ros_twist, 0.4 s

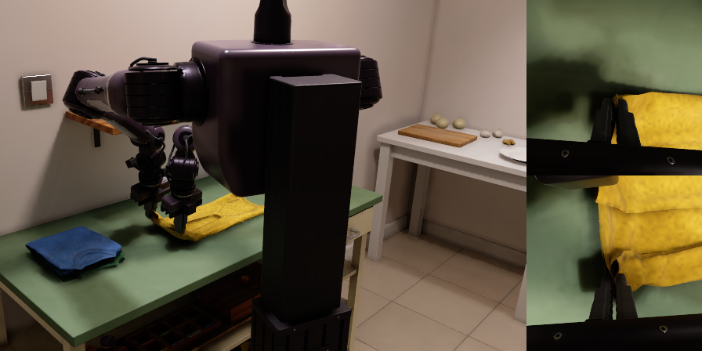R 480 45 836, 26 -3 -96, 33 -94 12, 4. L 618 93 834, 34 -6 -94, 31 -94 17, 5. Base. Camera -859 495 1492, 83 -44 -33, -46 -89 4

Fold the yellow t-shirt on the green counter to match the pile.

right_twist: {linear: {x: 0.007, y: -0.064, z: 0.081}, angular: {x: 0.12, y: -0.05, z: 0.02}}
right_gripper: {position: 0.002}
left_twist: {linear: {x: 0.009, y: -0.059, z: 0.082}, angular: {x: 0.02, y: -0.04, z: 0.01}}
left_gripper: {position: 0.003}
cmd_vel: {linear: {x: 0.000, y: 0.000}, angular: {z: 0.000}}
